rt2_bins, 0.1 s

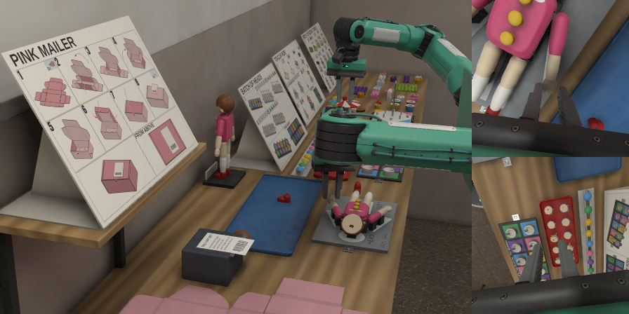R 436 -385 254, -1 -1 -100, 98 -18 -1, 23. L 469 -89 63, 0 2 -100, 98 18 0, 23. Base. Camera 538 1589 773, 11 -93 -34, -99 -12 1

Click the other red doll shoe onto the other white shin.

0 128 128 128 128 128 128 202 142 121 131 130 129 120 201 128 128 128
